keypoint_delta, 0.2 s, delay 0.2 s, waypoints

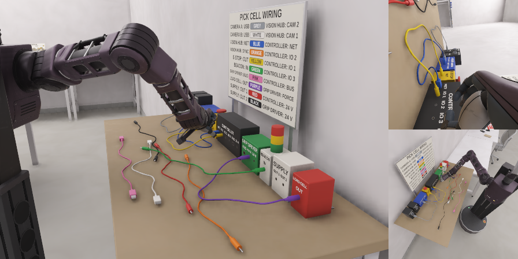R 56 328 1015, 60 68 41, -27 -32 91, 9, tips 14 24 91, 14 54 92, 5 37 62, -9 34 56, -18 33 50. Base. Camera 417, -1 30 95, 100 2 0

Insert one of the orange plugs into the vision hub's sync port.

R497493506497511479499509489t500498500i500502500m500500500r500500499l500500500 B500500500
